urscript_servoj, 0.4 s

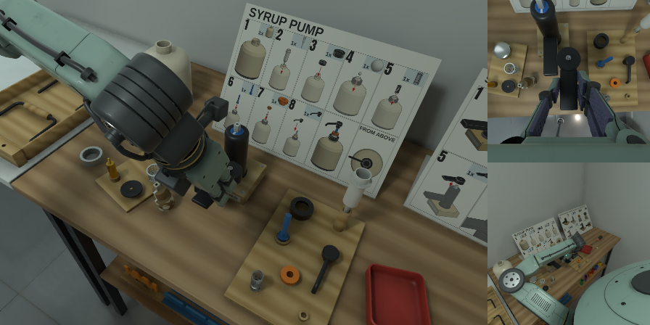R joints -34 111 73 123 -92 -95 83, 640 -194 165, 42 4 -91, 11 -99 1, 29. Torso joints 621. Camera 384 -428 589, 56 39 -73, 62 -78 5
servoj([-0.5894, 1.9401, 1.2743, 2.1397, -1.6039, -1.6606, 1.4479])
rq_move(193)
set_torso([0.621])

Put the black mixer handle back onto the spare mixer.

servoj([-0.6758, 1.9335, 1.2416, 1.9268, -1.5893, -1.6708, 1.7363])
rq_move(254)
